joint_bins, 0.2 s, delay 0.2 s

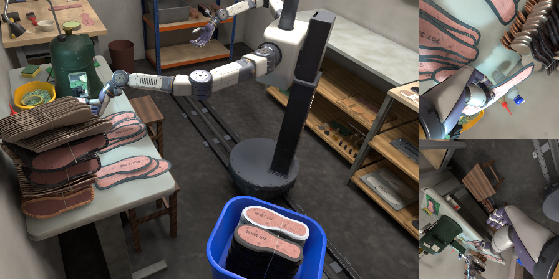R joints 109 51 -119 106 -56 23 -41, 597 -80 919, 37 93 0, 13 -5 -99, 47, tips 15 16 124, 20 78 125, 4 77 126, -12 78 122, -27 80 109. L joints 81 65 -80 46 -132 48 33, 642 806 911, 73 68 -2, 17 -15 97, 0, tips 16 -39 124, 22 -54 125, 5 -51 125, -12 -48 122, -28 -49 109. Torso joints 542. Base. Camera -275 1541 1706, 31 -69 -65, -89 -45 6

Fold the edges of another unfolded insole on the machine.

128 128 128 128 128 128 128 124 128 128 128 128 128 128 128 128 128 128 128 128 128 128 128 128 129 128 128 129 127 127 0 128 128 128 128 128 128 128 128 128 128 128 128 128 128 128 128 128 128 128
